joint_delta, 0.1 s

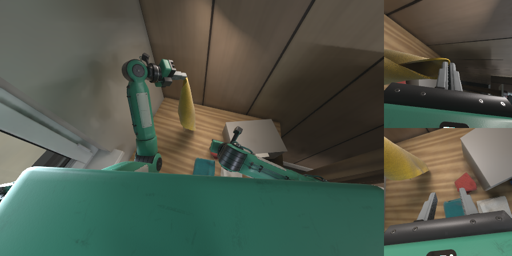R joints 19 34 -63 140 -2 -100 81, 399 -118 1127, 61 2 -79, -17 -97 -15, 45. L joints 28 -7 1 115 42 -95 35, 622 69 1336, 51 -74 -43, -9 -55 83, 2. Torso joints 926. Base. Head 3 58. Camera 124 3 1702, 53 3 -85, 5 -100 0

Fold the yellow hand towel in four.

L500499501500501500500498 B500500500 E499500
